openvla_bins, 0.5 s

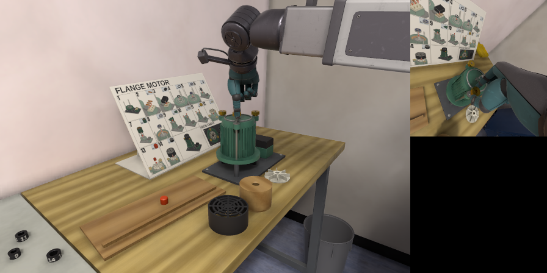R 86 -68 707, 5 94 33, 14 -33 93, 2, tips 16 31 122, 16 65 122, 7 32 70, -8 28 65, -16 31 57. Base. Camera 1194, -4 -94 -33

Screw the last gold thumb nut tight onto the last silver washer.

128 135 131 128 128 128 0 128 128 128 128 128 128 128 128 128 128 128 128 128 128 128 128 128 128
